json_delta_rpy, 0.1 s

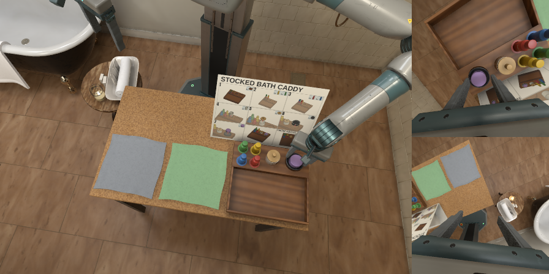R 443 -166 1232, -1 0 -100, -19 -98 1, 103. L 370 573 899, 0 0 -100, -1 -100 0, 63. Base. Camera 824 390 1858, -34 -17 -92, -49 87 2

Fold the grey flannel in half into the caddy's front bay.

{"right": {"position": {"x": 16.7, "y": 2.1, "z": -21.4}, "rotation": {"roll": 0.0, "pitch": 0.2, "yaw": -3.7}, "grip": 0.75}, "left": {"position": {"x": 10.1, "y": -18.8, "z": 11.1}, "rotation": {"roll": 0.0, "pitch": 0.0, "yaw": -2.7}, "grip": 0.47}}
